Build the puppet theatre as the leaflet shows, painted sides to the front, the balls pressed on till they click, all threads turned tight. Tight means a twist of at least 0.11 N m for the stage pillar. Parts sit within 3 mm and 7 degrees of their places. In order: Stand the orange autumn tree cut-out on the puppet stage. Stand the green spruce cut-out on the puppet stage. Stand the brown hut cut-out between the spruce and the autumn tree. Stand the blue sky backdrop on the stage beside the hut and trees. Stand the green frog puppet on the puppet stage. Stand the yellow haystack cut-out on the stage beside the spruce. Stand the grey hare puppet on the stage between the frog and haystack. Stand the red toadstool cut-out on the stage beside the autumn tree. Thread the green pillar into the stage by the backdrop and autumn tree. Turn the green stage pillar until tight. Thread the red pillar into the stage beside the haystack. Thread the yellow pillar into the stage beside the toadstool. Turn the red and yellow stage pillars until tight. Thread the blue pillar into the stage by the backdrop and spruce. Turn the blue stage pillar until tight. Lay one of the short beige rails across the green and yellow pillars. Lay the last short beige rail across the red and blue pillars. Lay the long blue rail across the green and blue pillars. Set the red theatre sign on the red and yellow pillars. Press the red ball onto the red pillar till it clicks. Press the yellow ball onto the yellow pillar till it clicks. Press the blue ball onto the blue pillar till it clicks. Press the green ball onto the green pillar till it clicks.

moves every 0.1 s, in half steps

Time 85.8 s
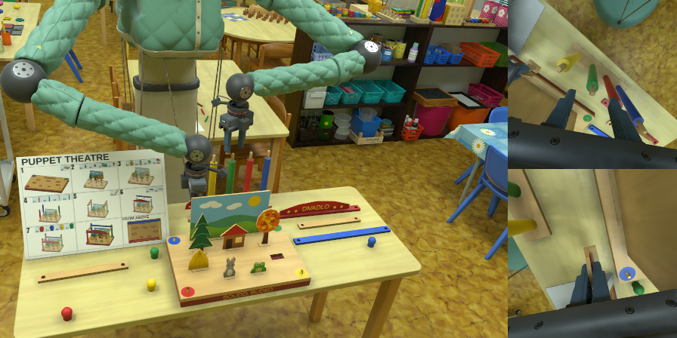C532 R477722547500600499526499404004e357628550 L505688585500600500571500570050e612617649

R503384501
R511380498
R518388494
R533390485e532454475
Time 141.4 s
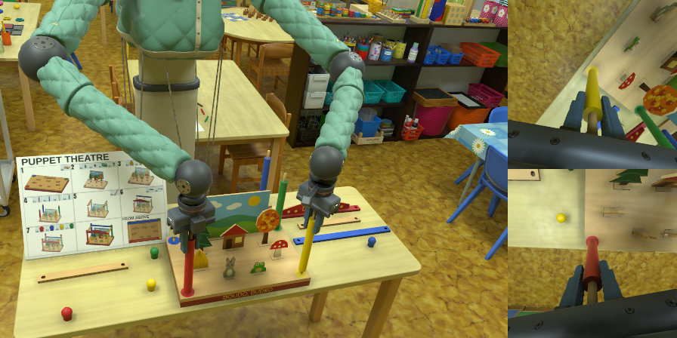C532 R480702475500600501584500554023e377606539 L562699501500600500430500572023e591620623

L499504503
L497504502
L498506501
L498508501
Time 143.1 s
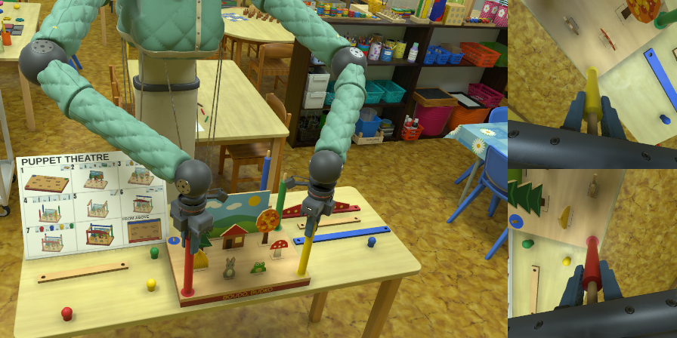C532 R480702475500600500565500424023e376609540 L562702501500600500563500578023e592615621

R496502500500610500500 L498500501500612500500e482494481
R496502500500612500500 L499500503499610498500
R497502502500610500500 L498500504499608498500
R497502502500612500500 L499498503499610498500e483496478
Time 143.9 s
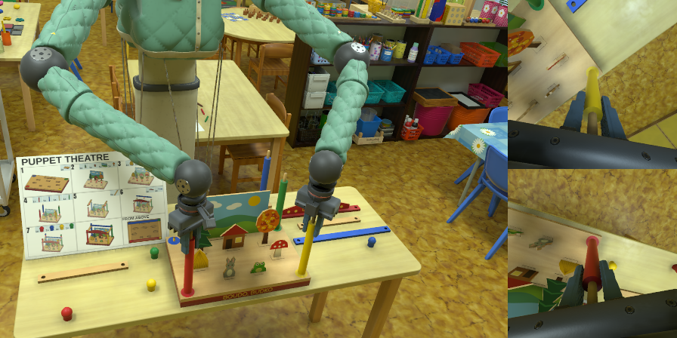C532 R480702475500600500425500433023e376615542 L562702501500600500578500437023e593611620

R497500502500608500500 L499498503500608500500
R497500502500608500500 L499498503499608498500e479500475
R497500502500610500500 L498498501499608498500
R497500502500610500500 L498498501499608498500
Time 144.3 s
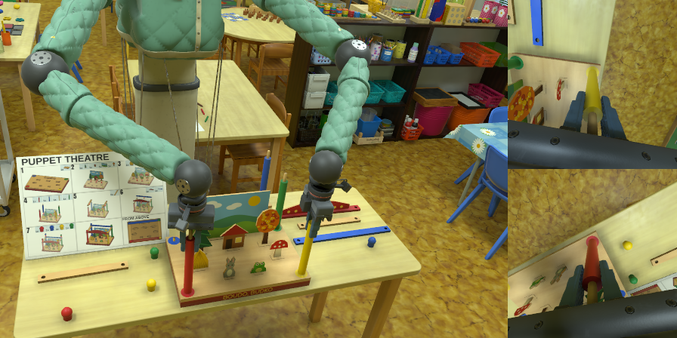C532 R480702475500600500400500504023e376618543 L562702501500600500512500401023e593608619

R497500502500608500500 L499498503499608498500e480504482
R497500502500608500500 L499498503500608500500
R497500502500610500500 L498498501500610500500e478500478
R497500502500610500500 L498498501499610498500
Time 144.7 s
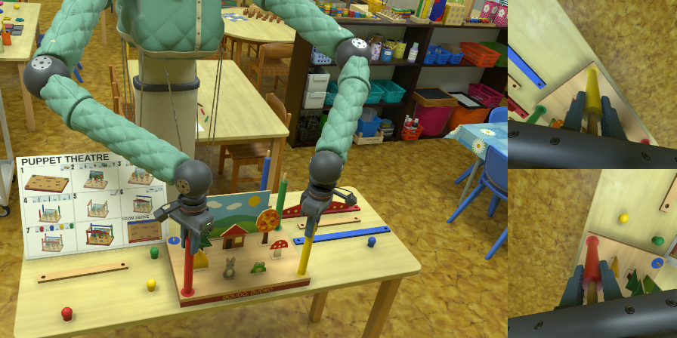C532 R480702475500600500424500565023e376621544 L562702501500600500447500415023e593607619

R497500502500610500500e527518507 L499498503499610498500
R497500502500610500500 L499498503500610500500
R498500501500602500500 L498498501500602500500e477504481
R497500502500566500500 L498498501500566500500
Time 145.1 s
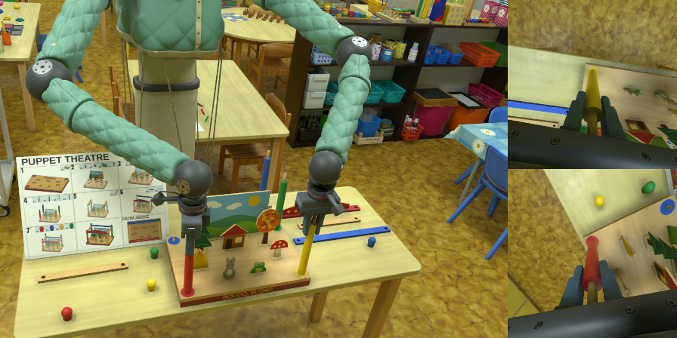C532 R480702475500600500499500600023e376624546 L562702501500600500401500485023e593605618

R497500502500528500500 L498498501500526500500
hold
hold
R498500501500500500511 L499498503500500500511
hold
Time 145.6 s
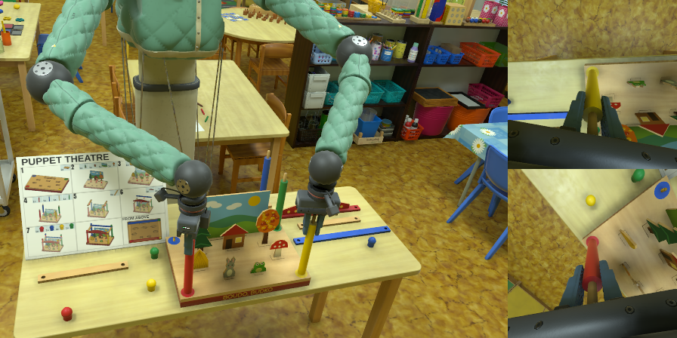C532 R480702475500600500512500599023e376625546 L562702501500600500400500497023e593605618

hold
hold
R497498502499492498500 L498496501500492500500
R498496504499456498500 L498496504499456498500
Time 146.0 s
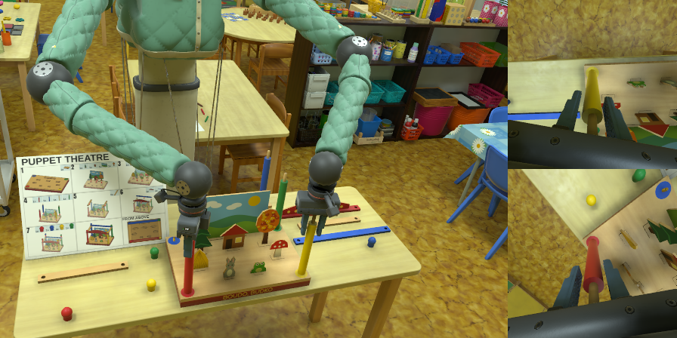C532 R480703474500600500510500600034e376625546 L562703500500600500400500495034e593605618

R498496504500416500500 L498496504499416498500e479516487
R499494503500392500500 L498496504500392500500
R498496501500388500500 L498494501498388501500e477516481
R498496501500388500500 L498498501500388500500
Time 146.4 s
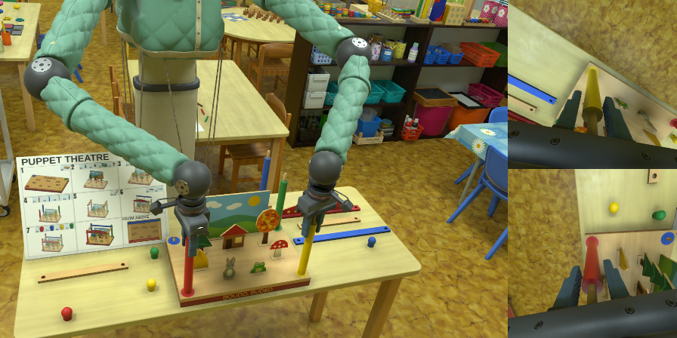C532 R480703475500600500454500589034e375622544 L562703501500600500419500441034e593606619

R499496503500388500500 L500496500500390500500
R499496503500388500500 L499498503500388500500e477518484
R499496503500388500500 L500498504500388500500
R499496503499390498500 L498496504500390500500
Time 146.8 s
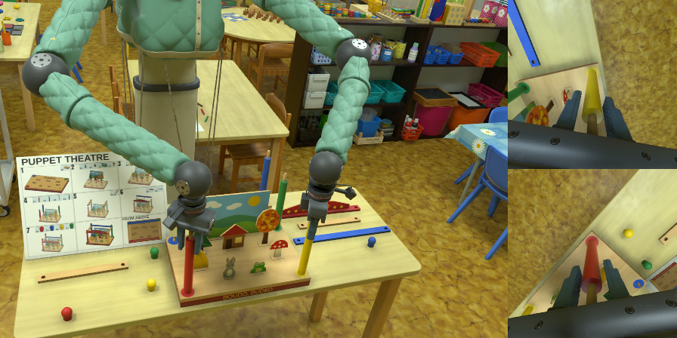C532 R480703474500600500402500519034e376618543 L562703500500600500495500400034e593608619

R499498503500388500500 L498496504500388500500
R499496503500386500500 L498496501499386498500e476516482
R501496502500388500500 L498496501499388498500
R498496501500388500500 L498496501500388500500
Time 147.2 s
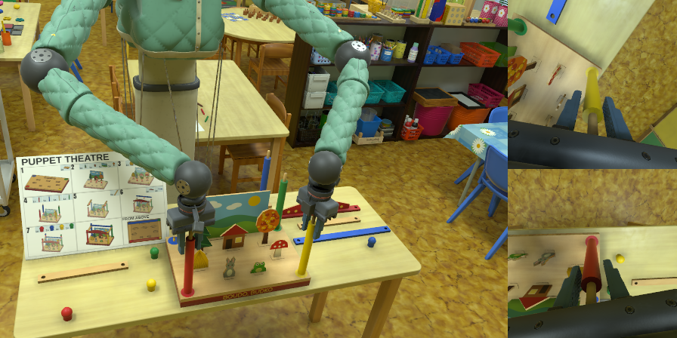C532 R480703474500600500418500443034e376615542 L562703501501600500569499427034e593610620

R499498503500390500500 L499498503500390500500e475522485
R498496501500388500500 L499498503500388500500
R498496501500386500500 L499496503498386501500e478518485
R499496503500388500500 L498496504498388501500
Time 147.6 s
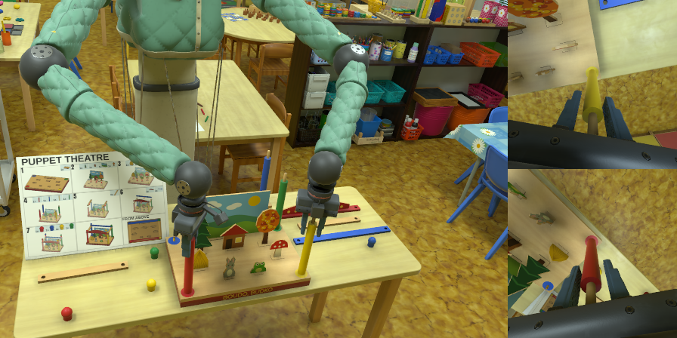C532 R480703474500600500484500401034e376612541 L562703501500600500600500498034e593612621

R499496503502390499500 L498496501500390500500
R499498503500386500500 L497498502500386500500e474522483
R498496501500388500500 L499498503500388500500
R499496503500390500500 L501496502500390500500
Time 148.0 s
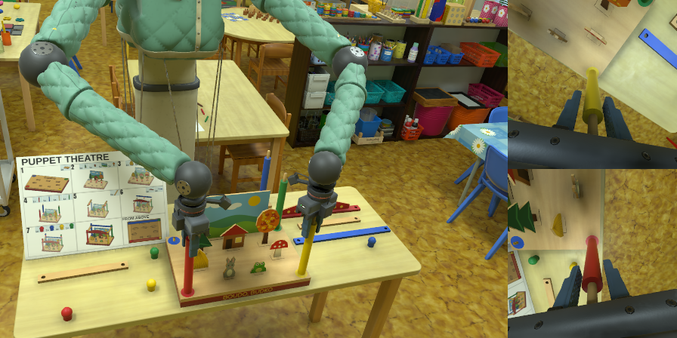C532 R480703475500600500550500413034e376610540 L562703501500600500578500562034e592615621

R499496503500388500500 L499496503500388500500e475520485
R498498504500388500500 L497496502500388500500
R497496502500396500500 L499496503499398498500
R498496501500434500500 L498498504500434500500e477512484
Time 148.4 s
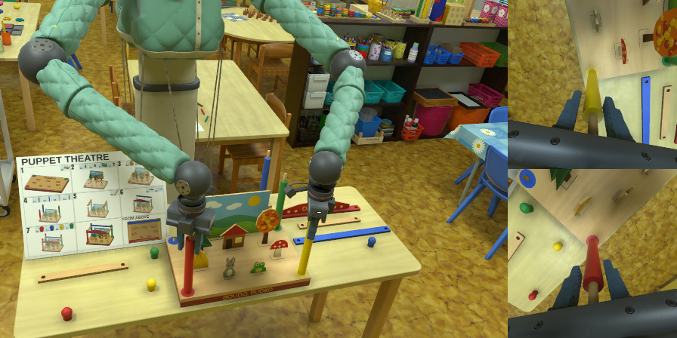C532 R480703474500600500599500483034e376608539 L562703501500600500503500600034e591618622

R499496503500472500500
hold
R499496503500500500466 L499496503500500500466
hold
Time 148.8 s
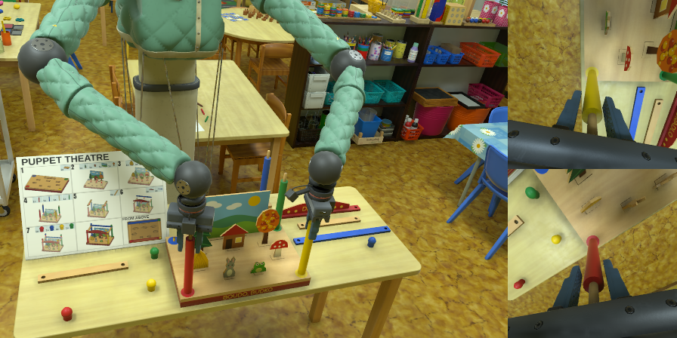C532 R480703475500600500600500496034e376607539 L562703501500600500490500600034e592618622

hold
hold
hold
hold
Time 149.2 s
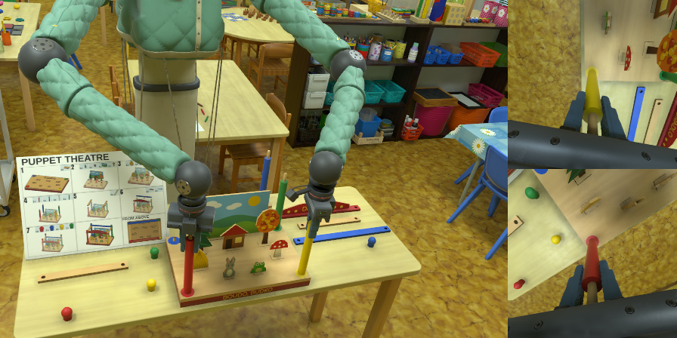C532 R480703475500600500600500496023e377607539 L562703501500600500490500600023e592618622

R497498502500508500500 L499498503499508498500
R497498502500546500500 L499498503499544498500
R498498501500586500500 L499498503500584500500
R498498501500608500500 L499498503500608500500e480494477
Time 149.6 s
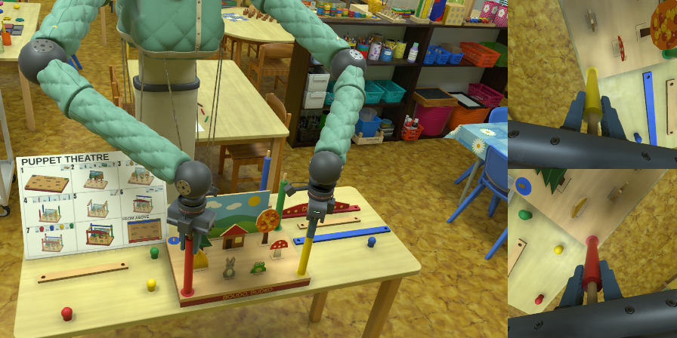C532 R480703474500600500594500466023e377608540 L562703501500600500519500598023e592617622

R497498502500614500500 L499498503500614500500
R497498502500614500500 L499498503500614500500
R498498501500612500500 L498498501500612500500e480494477
R498498501500612500500 L499498503500612500500
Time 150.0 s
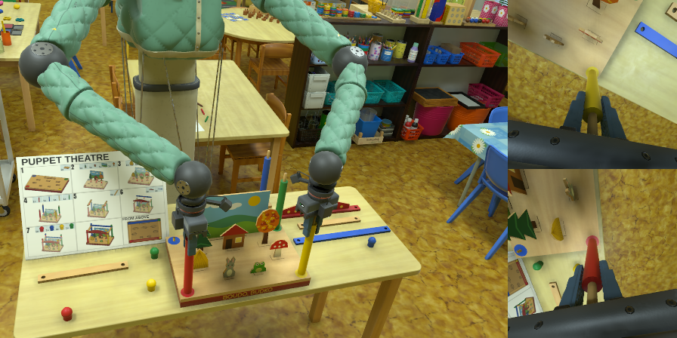C532 R480703475500600500531500405023e376611540 L562703501500600500590500544023e592614621

R498498501500612500500 L499498503500610500500
R498498501500612500500 L499498503500612500500e480496477
R498498501500614500500 L499498503500614500500
R498498501500614500500 L499498503500614500500
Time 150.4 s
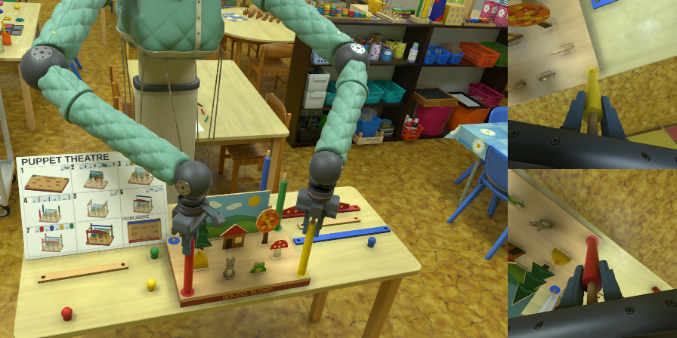C532 R480703475500600500462500407023e376613541 L562703501500600500597500477023e593612620

R498498501500614500500 L499498503500612500500e480496477
R498498501500614500500 L499498503500614500500
R498498501500614500500 L499496503499612498500
R498498501500612500500 L499496503499612498500
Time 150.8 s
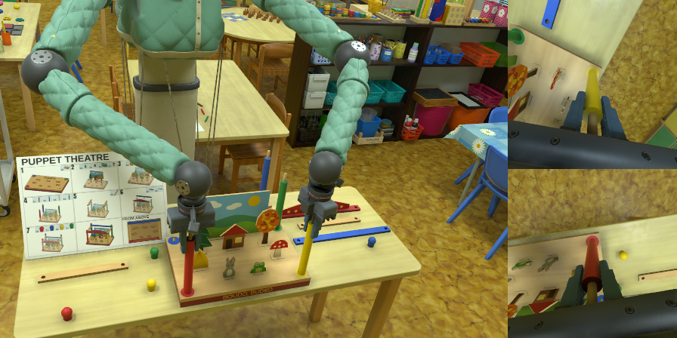C532 R480703475500600500404500473023e376616542 L562703501500600500543500410023e593610620

R498498501500614500500 L499496503500614500500e479500480
R498498501500612500500 L499496503500614500500
R497498499500610500500 L499496503499610498500e480496477
R496498500500614500500 L499496503499612498500
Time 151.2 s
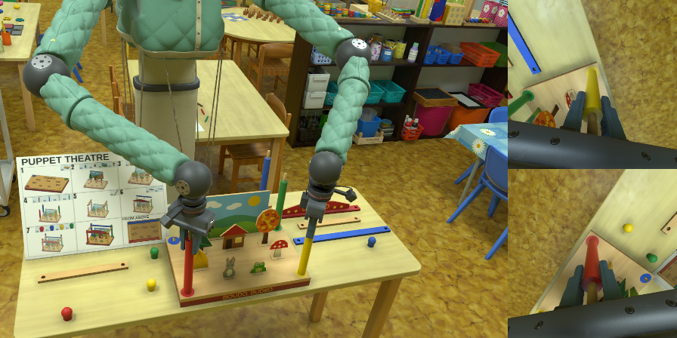C532 R480703475500600500413500550023e376620544 L562703501500600500464500407023e593608619

R496498500500614500500e526516506 L499496503500612500500
R498498501500614500500 L499496503500614500500
R498498501500614500500 L499496503499614498500
R497496502500612500500 L499496503500610500500e478504478
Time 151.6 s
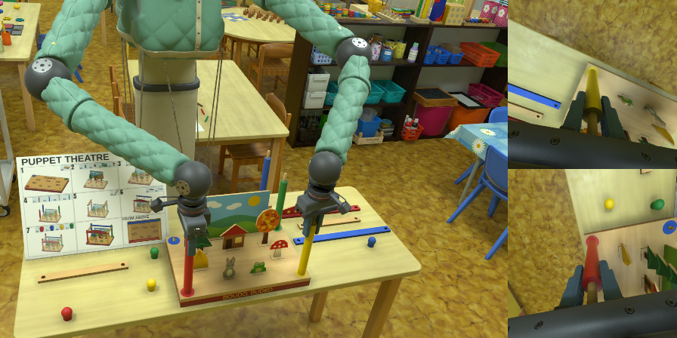C532 R480703475500600500466500594023e376622545 L562703501500600500412500452023e593606619

R497496502500606500500 L499496503500606500500
R496496500500568500500 L498496501500570500500
R497496502500528500500 L499496503
hold
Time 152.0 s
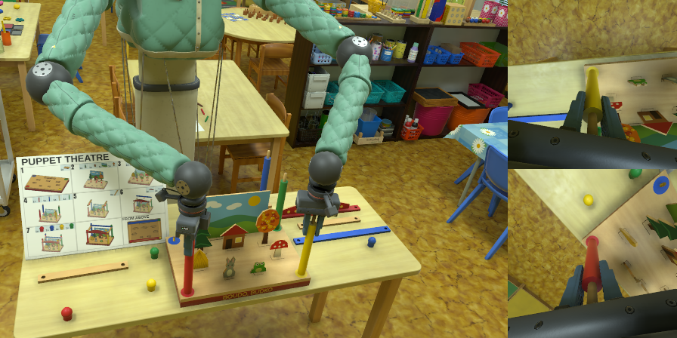C532 R480703475500600500517500599023e376625546 L562703501500600500400500501023e593605618

hold
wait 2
R497496502500498500511 L499496503500500500511
hold
hold
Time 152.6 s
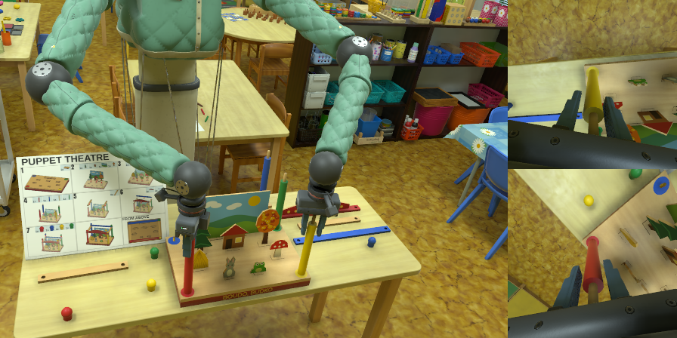C532 R480703475500600500517500599034e376625546 L563703501500600500400500501034e593605618

L497496502
R498498501500476500500 L497498502499476498500
R500498500500434500500 L498498501499434498500e476510479
R501496502500400500500 L498496501500400500500
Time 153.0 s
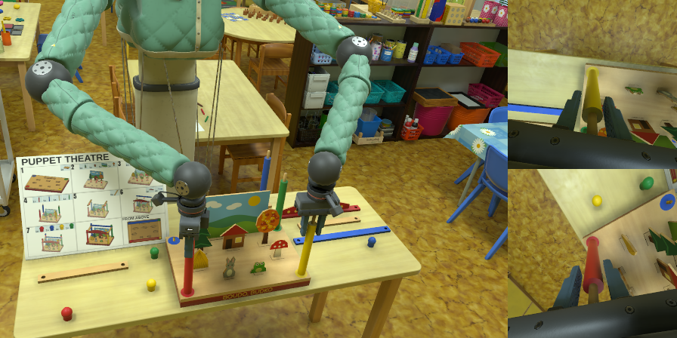C532 R480703474500600500488500599034e376624545 L562703501501600500404501472034e593606618

R499496503500386500500 L498494501500388500500
R497496502500384500500 L498498504500386500500e476524486
R498496501500386500500 L499496503500386500500
R499496503500386500500 L501494502498384501500e478516483
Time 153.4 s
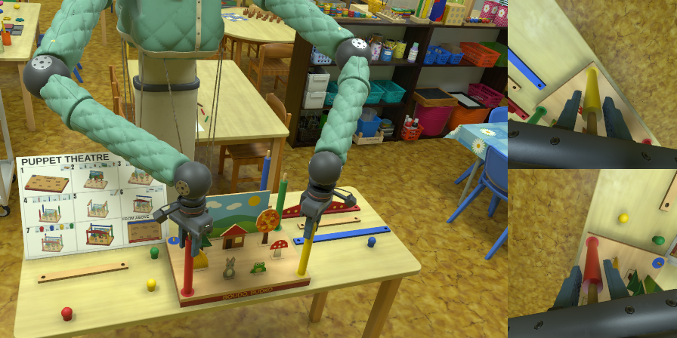C532 R480703474500600500419500559034e376620544 L562703500500600500455500411034e593607619

R499496503500386500500 L499498503500388500500
R499496503499388498500 L499498503500388500500
R499496503499388498500 L497498502500388500500e475520485
R499498503500386500500 L499496503500388500500
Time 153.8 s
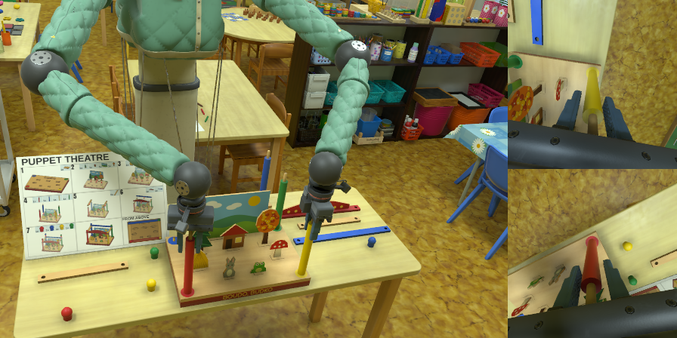C532 R480704475500600500400500493034e375617543 L562703501500600500523500403034e593609619

R498494501500386500500 L498494501499388498500
R499496503500388500500 L499498503500388500500e477520484
R499496503500388500500 L497496502500388500500
R499498503500388500500 L499496503500390500500
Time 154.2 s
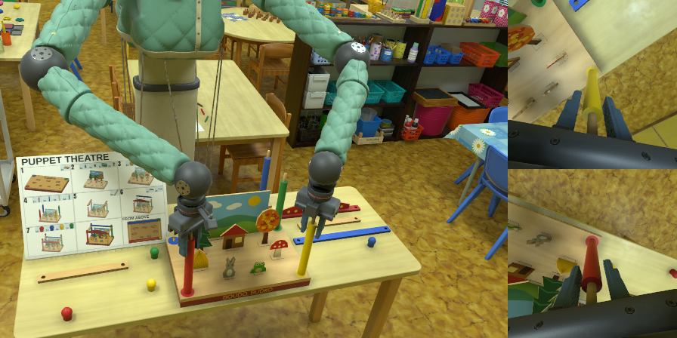C532 R480703475500600500445500417034e376614541 L562703500500600500591500457034e593611620

R498496501500390500500 L498498504500390500500e475520485
R499496503500388500500 L499496503500386500500
R499496503500386500500 L498494501500386500500
R499496503500384500500 L499498503500386500500e475522485
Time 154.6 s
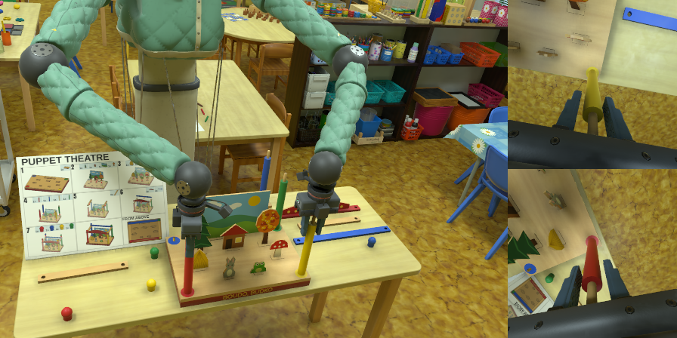C532 R480703475500600500522500402034e376611540 L562703501500600500593500536034e592614621

R498496501500386500500 L499498503500388500500
R498496501500388500500 L499496503499388498500e478518485
R499496503500386500500 L499496503500386500500
R499496503500386500500 L498496501498386501500e477516484
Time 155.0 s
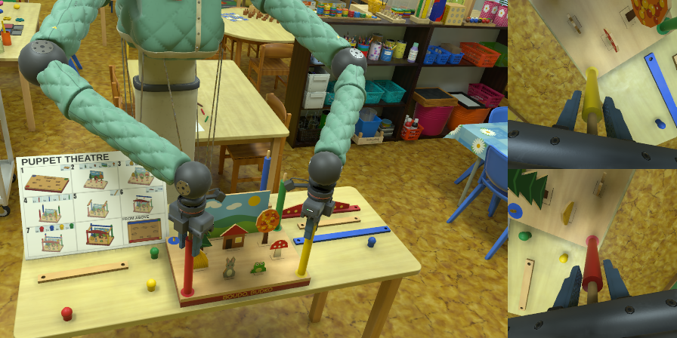C532 R480703474500600500585500448034e376609540 L562703501500600500540500592034e592616621

R499496503500386500500 L498496501498386501500
R498498504500408500500 L499496503499410498500
R499498503500456500500 L498498504500456500500
R498496501500488500500 L498496501500488500500
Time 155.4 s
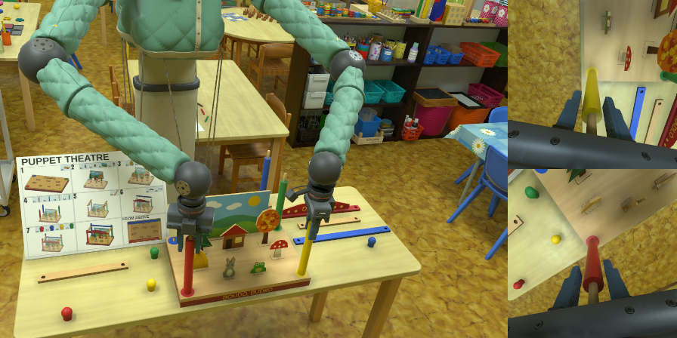C532 R480703475500600500600500496034e377607539 L562703501500600500490500599034e592618622

hold
R498496501500500500466 L499496503500500500466
hold
hold
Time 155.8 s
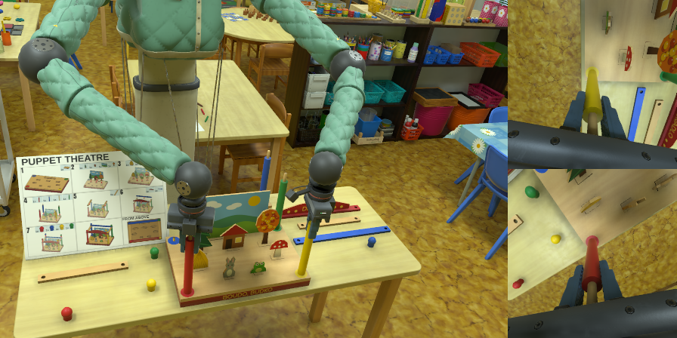C532 R480703474500600500600500497023e377607539 L562703501500600500490500599023e592618622

hold
R498496504500524500500 L499496503499524498500
R498496504500568500500 L499496503499568498500
R499496503500600500500 L499496503500600500500e482492476
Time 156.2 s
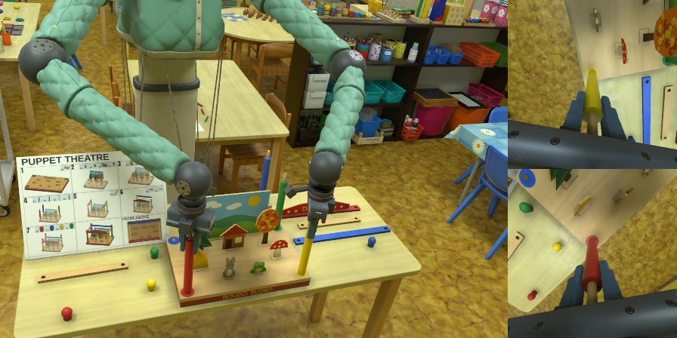C532 R480703474500600500597500476023e377608539 L562703501500600500511500599023e592618622

R499496503500610500500 L499496503500610500500
R499496503500612500500 L498496504499612498500
R498496501500612500500 L498496504499612498500e480496477
R498496501500614500500 L499496503500612500500
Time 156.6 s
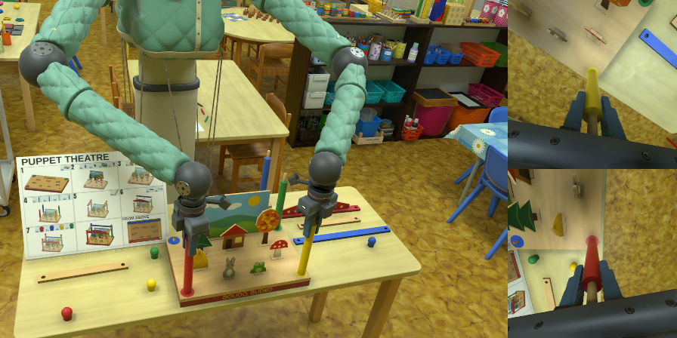C532 R480703475500600500542500409023e376610540 L562703500500600500584500554023e592615621

R498496501500616500500 L499496503500614500500e479492475
R498496501500612500500 L498496504499612498500
R498496501500612500500 L499496503499612498500
R498496501500612500500 L499496503500610500500e480496477
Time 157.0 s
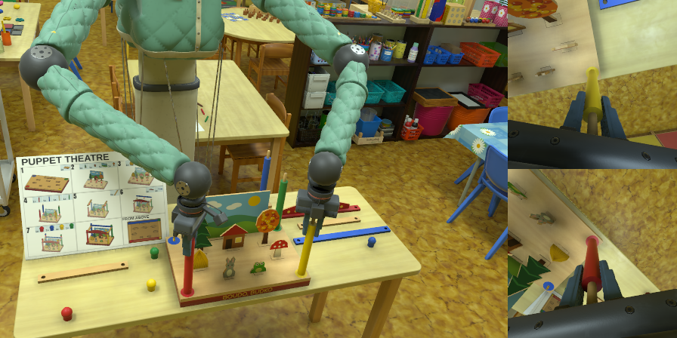C532 R480704475500600500464500407023e376613541 L562703500500600500597500477023e593613620

R498496501500614500500 L499496503500614500500
R500496500500614500500 L499496503500614500500
R500496500500612500500 L499496503499612498500e479500480
R498496501500612500500 L499496503500612500500
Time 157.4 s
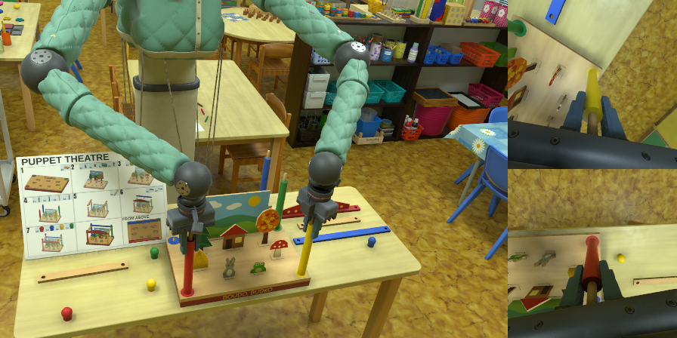C532 R480704475500600500407500462023e376616542 L562703501500600500550500414023e593610620

R498496501500612500500 L499496503500612500500e479496480
R497496499500612500500 L499496503500612500500
R497496499500614500500 L499496503500612500500
R497496499500612500500 L499496503500610500500e479502480
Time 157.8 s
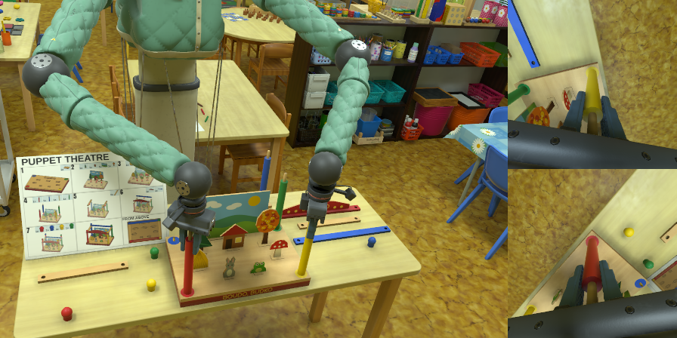C532 R480704475500600500405500531023e376619543 L562703501500600500484500401023e593608619

R497496499500614500500 L499496503500614500500
R497496499500612500500e528516505 L499496503499612498500e478500478
R497496499500614500500 L499496503499614498500
R497496499500612500500 L499496503500612500500
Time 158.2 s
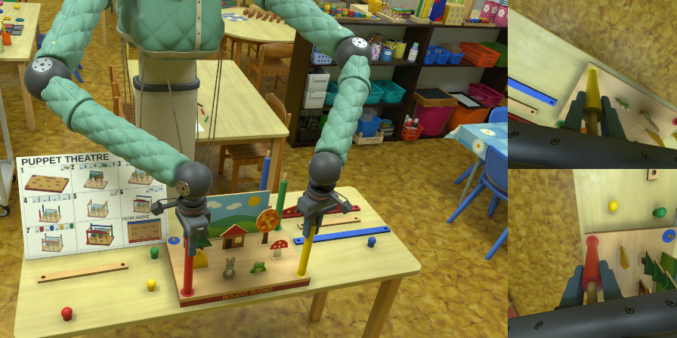C532 R480704475500600500466500594023e376622544 L562703501500600500412500452023e593606618

R496496500500614500500 L499496503500612500500e477502476
R496496500500590500500 L499496503500588500500
R496496500500546500500 L499496503500546500500
hold
